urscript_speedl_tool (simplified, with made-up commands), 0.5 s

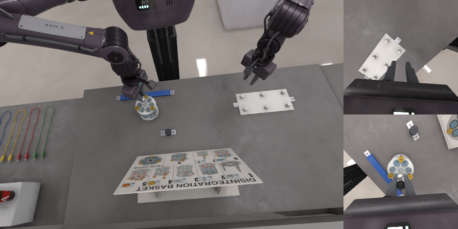R -184 624 357, 0 100 -1, -40 0 -92, 17. L 275 634 421, 0 100 0, -65 0 76, 25. Base. Camera 790, -8 92 39, 100 9 0

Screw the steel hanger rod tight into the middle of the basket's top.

right: speedl(in_tool([0.000, 0.000, 0.056, 0.00, 0.00, 0.00]), a=5)
right: rq_move(231)
left: speedl(in_tool([0.000, 0.000, 0.000, 0.00, 0.00, 0.00]), a=5)
left: rq_move(198)
set_base([0.000, 0.000, 0.000])
